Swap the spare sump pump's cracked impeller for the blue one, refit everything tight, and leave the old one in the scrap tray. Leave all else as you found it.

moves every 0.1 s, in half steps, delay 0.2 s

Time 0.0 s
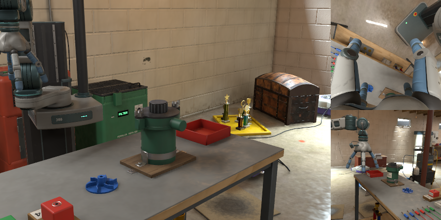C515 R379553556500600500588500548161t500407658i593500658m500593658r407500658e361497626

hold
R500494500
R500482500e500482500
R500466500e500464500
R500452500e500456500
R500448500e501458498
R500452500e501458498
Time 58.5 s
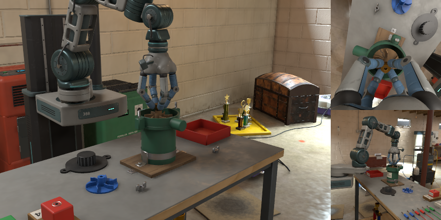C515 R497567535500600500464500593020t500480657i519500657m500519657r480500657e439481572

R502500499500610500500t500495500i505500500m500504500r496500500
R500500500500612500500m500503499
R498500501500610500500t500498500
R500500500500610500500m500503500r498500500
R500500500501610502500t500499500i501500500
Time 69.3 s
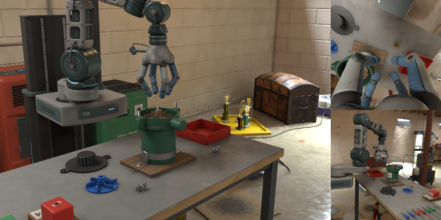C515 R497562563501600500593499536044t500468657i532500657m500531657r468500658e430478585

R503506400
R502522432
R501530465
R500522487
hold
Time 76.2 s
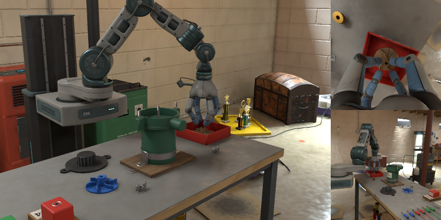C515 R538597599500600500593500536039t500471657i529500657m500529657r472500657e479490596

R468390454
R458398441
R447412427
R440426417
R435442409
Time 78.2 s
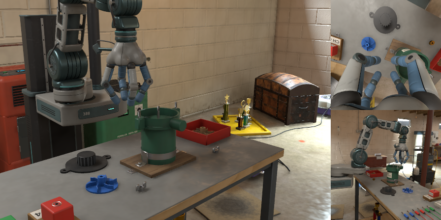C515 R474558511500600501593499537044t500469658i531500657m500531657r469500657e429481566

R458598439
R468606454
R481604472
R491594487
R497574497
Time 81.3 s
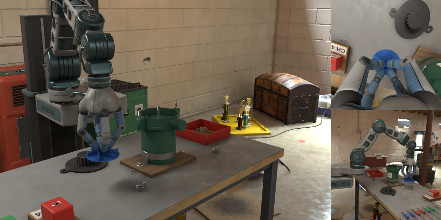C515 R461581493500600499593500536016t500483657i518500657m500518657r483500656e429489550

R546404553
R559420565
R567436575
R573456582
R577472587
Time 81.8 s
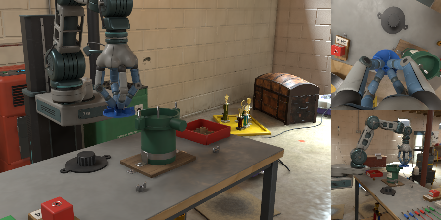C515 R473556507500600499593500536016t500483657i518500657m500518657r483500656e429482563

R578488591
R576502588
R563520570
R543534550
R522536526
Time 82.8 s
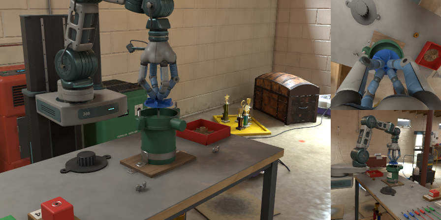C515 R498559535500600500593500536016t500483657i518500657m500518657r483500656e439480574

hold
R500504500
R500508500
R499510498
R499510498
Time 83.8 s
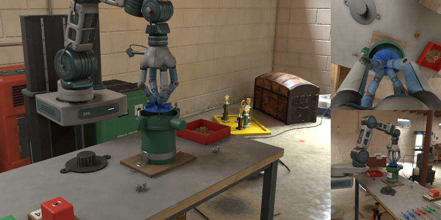C515 R497562535500600500593500536016t500483657i518500657m500518657r483500657e439480574

R500512500
R500510500
R500510500
R500510500
R500510500
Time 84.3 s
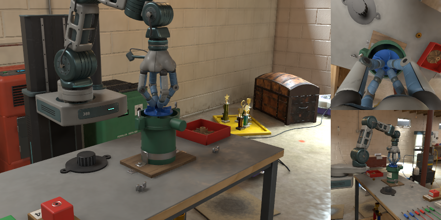C515 R497565535500600500593500536016t500483657i518500657m500518657r483500657e440480573

R500510500
R500510500
R500510500
R500510500
R500510500
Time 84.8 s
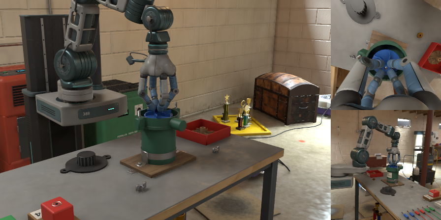C515 R497568535500600500593500536016t500483657i518500657m500518657r483500657e440481573

R500512500
R500512500
R500510500
R500500500i484500492m500483492r514500493
Rt500511494i482500490m500481490r516500491
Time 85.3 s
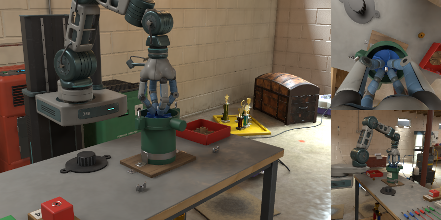C515 R497571535500600500593500536016t500483657i518500657m500518657r483500656e441481572

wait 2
Rt500511495
hold
Rt500510495i483500491m500482490r515500492
Rt500505498i492500496m500491496r508500497
R500498500t500500499i501500500m500501500r499500500
Rt500498500i502500500m500502500r498500500
R500498500t500496500i504500500m500504500r496500500
R500486500t500488500i512500500m500512500r488500500
R500470500t500486500i514500500m500514500r486500500
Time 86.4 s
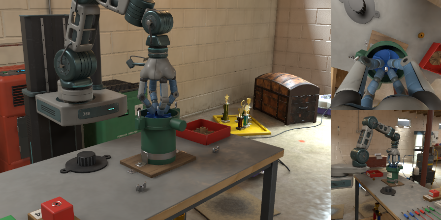C515 R497571535500600500593500536019t500481657i520500657m500519657r481500657e441481572

R499454511500496500500i511500500m500511500
R499442527500488500500i505500500
R499450557500478500500
R498472589501466502500
R498496608501458502500
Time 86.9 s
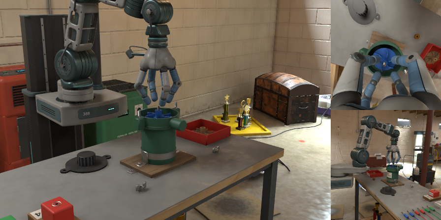C515 R497562537500600500592500540047t500467657i533500657m500533657r467500657e438480575

R497514613500452500500
R498534608500446500500
R498554599501442502500
R499574585501442502500
R499590569503444500500
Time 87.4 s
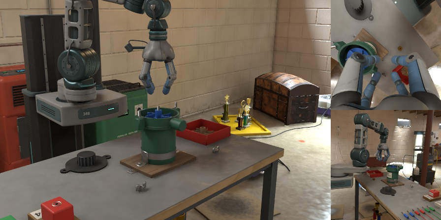C515 R497562564500600499569500573049t500466657i533500657m500534657r466500657e430477584

R498600549502448499500
R499606535502452499500
R500604521500458500500
R499594511500468500500
R500574503502480499500
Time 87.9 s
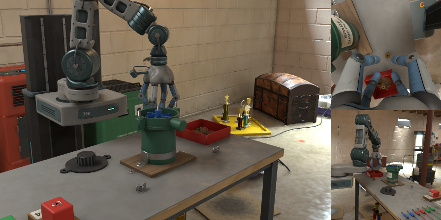C515 R496586581500600500525500597049t500466657i533500657m500534657r466500657e439478586

R500554500500490497500
R500532500500496497500
R500512500
R499500498500500500500
hold
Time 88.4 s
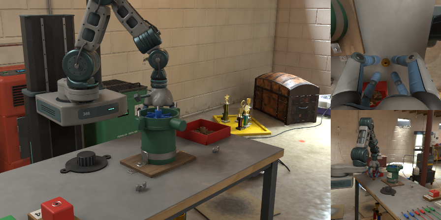C515 R496604583500600500507500600049t500466657i533500657m500534657r466500657e452482585

R502500499m500499500
R502512499t500510500i489500500m500488500r511500500
R500528497
R499532498t500511500i489500500m500488500r511500500
R499526498t500508500i493500500m500496500r508500500
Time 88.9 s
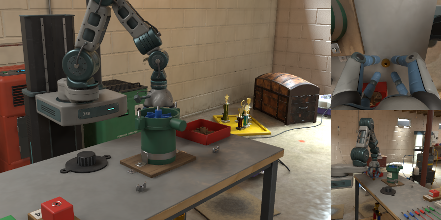C515 R496605583500600500507500600044t500468657i531500657m500531657r468500657e453482585

R500514500t500503499i494500498m500494498r505500498
Rt500507496i487500494m500486493r512500494
R500502500t500510495i483500491m500481490r517500491
Rt500510495i483500491m500482491
hold
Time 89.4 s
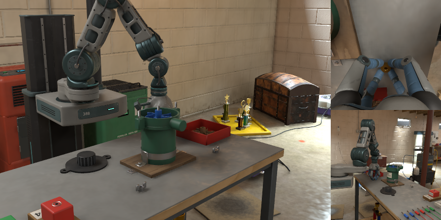C515 R496611583500600500507500600022t500480656i520500657m500520657r480500656e458485585

hold
R500486500t500509496
R500468500
R499446498500496500500
R499426496500492500500i483500491m500482490r517500491
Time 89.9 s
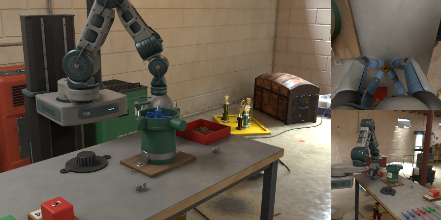C515 R496609583500600500507500600020t500480656i519500656m500519656r480500656e457484585

R502406490500486500500t500510495i482500491m500481490r518500491
R501392483500480500500
R501386470500476500500
R500388457501474502500
R503398442500474503500
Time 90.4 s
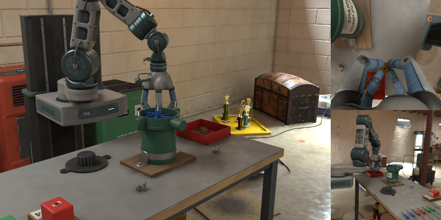C515 R496585580501600500494500600020t500481656i519500656m500519656r480500656e439479585

R503410426498472501500
R504426410500472500500
R502444395500474500500
R504466385498476501500
R504484385498478501500
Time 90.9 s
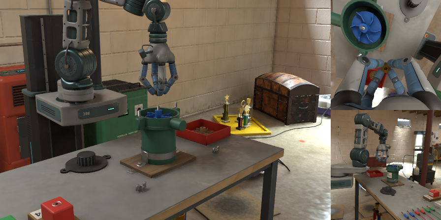C515 R497561561501600500470500595020t500481656i519500656m500519656r480500656e430478583

R503502400500482500500
R502514422500488500500
R501522455
R501526483497498500500
R499518498
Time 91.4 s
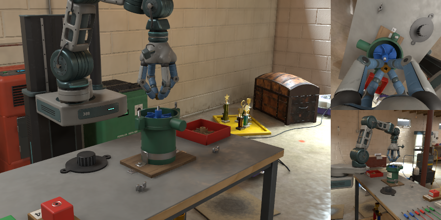C515 R497560536500600501455499589020t500481656i519500656m500519656r480500656e437480573

hold
hold
hold
R501504502
R501508502
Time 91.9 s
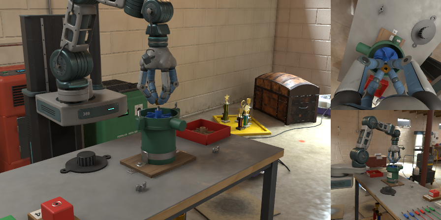C515 R497563535500600500454500589020t500481656i519500656m500519656r480500656e438481572

R500510500
R500510500
R500510500
R500510500
R500510500
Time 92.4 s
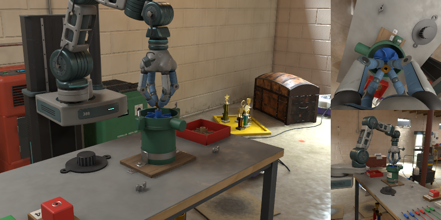C515 R497565535500600500455500589020t500481656i519500656m500519656r480500656e438481572

R500508500
R500500500
hold
hold
hold
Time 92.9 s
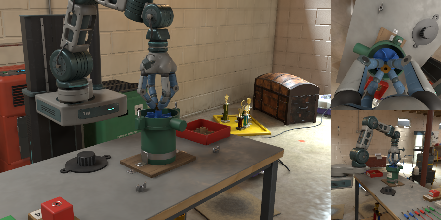C515 R497566535500600500455500589020t500481655i519500656m500519656r481500656e439481572

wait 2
R500500500500508500500
R500500500500546500500
R500500500500588500500
R500500500500608500500
R500500500500610500500
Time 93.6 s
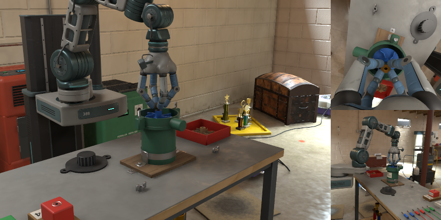C515 R497566535500600500476500597020t500481655i519500656m500519656r480500656e439481572

R500500500500612500500
R500500500500612500500
R500500500500612500500
R500500500500612500500
R500500500500610500500
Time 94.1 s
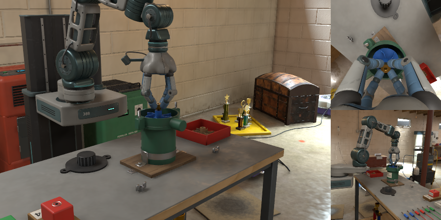C515 R497566535500600500571500571020t500481655i519500656m500519656r480500656e440480574

R500500500500610500500
R500500500501612502500
R500500500501612502500
R500500500500612500500
R500500500500612500500t500509496i482499490
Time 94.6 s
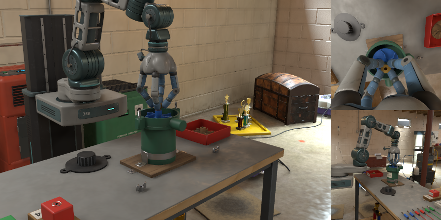C515 R498567535500600500597500475020t500481655i519500656m500519656r480500656e443480577

R500500500500612500500
R500500500500610500500
R500500500500610500500
R500500500500612500500
R500500500500612500500
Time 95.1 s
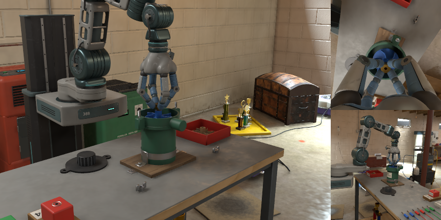C515 R498567535500600500528500404020t500480656i519500656m500519656r480500656e446479580

R500500500500612500500e509500508
R500500500500612500500
R500500500500612500500
R500500500500612500500
R500500500500610500500
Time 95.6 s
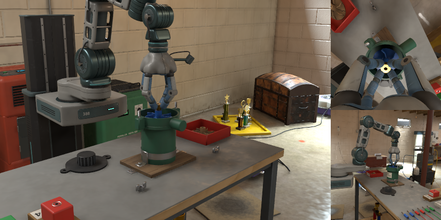C515 R497567535500600500432500427020t500480656i519500656m500519656r480500656e449479583

R500500500500610500500
R500500500500604500500
R500500500500566500500
R500500500500524500500
hold
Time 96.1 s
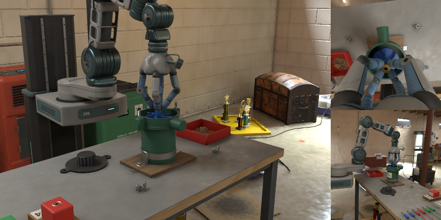C515 R497567535500600500401500515020t500480656i519500656m500519656r480500656e452479587

hold
R501500502500498500500t500507497i486499493m499486493r514499493
R500500500500488500500t500502499i495500498m500495498r505500498
R500500500500450500500t500499500i501500500m500501500r499500500
R500500500500410500500t500497500i503500500m500503500r497500500
R500502500500392500500
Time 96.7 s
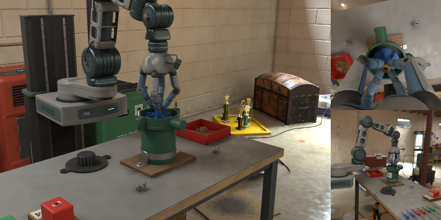C515 R497567535500600500401500512021t500480656i520500656m500520657r480500656e453479587

R500502500500388500500t500498500
R500500500500388500500r499500500
R500500500500388500500t500501500
R500500500500388500500t500499500i502500500m500502500r499500500
R500500500502390499500
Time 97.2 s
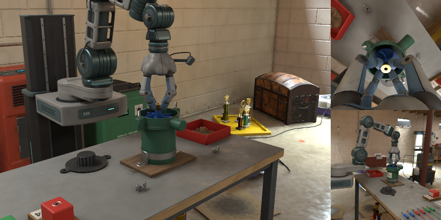C515 R497567535500600500436500423027t500477656i522500656m500522657r477500656e450479584

R499498498502390499500t500498501i503500501m500503501r498500501e480502480
R499500498500388500500t500498501r498500501
R500500500500388500500i502500501r498500501
R501500502500388500500m500501500
R500500500500388500500m500501500r499500500
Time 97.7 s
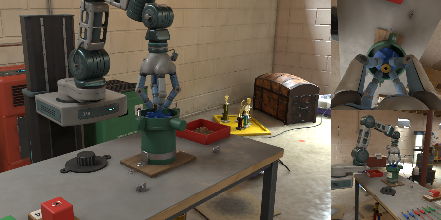C515 R497567535500600500534500406031t500475657i525500657m500525657r475500657e446479580

R499500498500388500500t500499500i501500500r499500500
R500500500500390500500
R500500500500390500500
R500500500500388500500
R500500500500388500500
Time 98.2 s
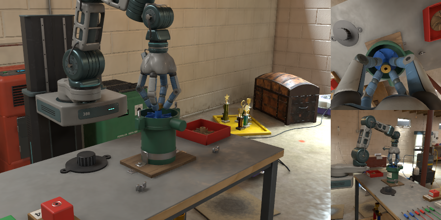C515 R498567535500600500598500481033t500474657i526500657m500526657r474500657e443480577

R500500500500388500500
R500500500500388500500
R500500500500388500500
R500500500500388500500
R500500500500390500500
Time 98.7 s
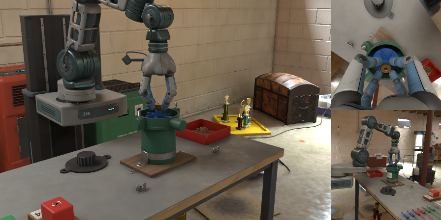C515 R498567535500600500566500575033t500474657i526500657m500526657r474500657e441480574

R500498500500390500500
R500498500500388500500
R500500500500396500500
R500500500500434500500
hold
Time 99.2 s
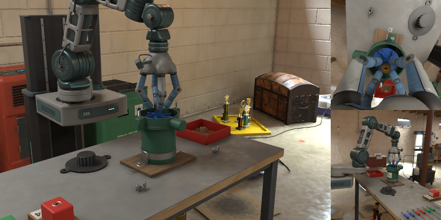C515 R498567535500600500469500595033t500474657i526500657m500526657r474500657e439481572

R500500500502496499500
hold
hold
Rt500505500i494500500m500495500r505500500
Rt500510500i490500500r510500500
